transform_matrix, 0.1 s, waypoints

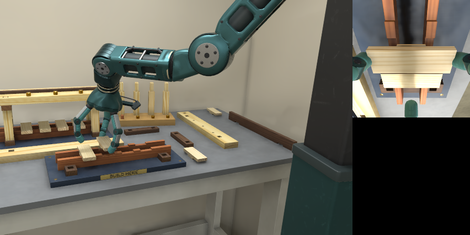R 400 420 83, -4 25 -97, -94 33 12, 93, tips 0 -62 152, 54 31 152, -35 20 151. Base. Camera -519 445 425, 92 -26 -28, -26 -97 5
matrix: -0.347 -0.937 -0.037 0.400 -0.912 0.328 0.245 0.420 -0.218 0.119 -0.969 0.083; gripper: 0.093; thumb: 0.000 -0.062 0.152; index: 0.054 0.031 0.152; middle: -0.035 0.020 0.151
base: 0.000 0.000 0.000

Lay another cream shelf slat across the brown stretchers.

matrix: -0.346 -0.938 -0.035 0.400 -0.912 0.327 0.247 0.420 -0.220 0.117 -0.968 0.082; gripper: 0.078; thumb: -0.001 -0.051 0.152; index: 0.043 0.017 0.152
